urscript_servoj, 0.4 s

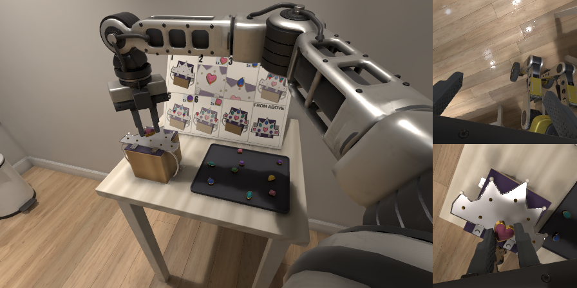R joints 102 33 -99 78 -80 90 -124, 526 -180 906, 0 0 -100, -21 -98 0, 25. L joints 20 116 15 115 -50 109 -149, 259 362 1090, 0 0 -100, 0 -100 0, 110. Torso joints 305. Base. Head -39 39. Camera 107 -54 1189, 60 -49 -63, -63 -78 0
servoj([1.7826, 0.5710, -1.7222, 1.3560, -1.3903, 1.5738, -2.1559]) # right
rq_move(196) # right
servoj([0.3550, 2.0304, 0.2612, 2.0121, -0.8678, 1.8986, -2.6029]) # left
rq_move(0) # left
set_torso([0.305])
set_base([0.000, 0.000, 0.0000])
set_head([-0.6798, 0.6840])

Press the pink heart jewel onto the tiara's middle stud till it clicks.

servoj([1.7667, 0.5716, -1.7269, 1.3533, -1.4003, 1.5587, -2.1598]) # right
rq_move(220) # right
set_base([0.000, 0.000, -0.0002])
set_head([-0.6784, 0.6839])
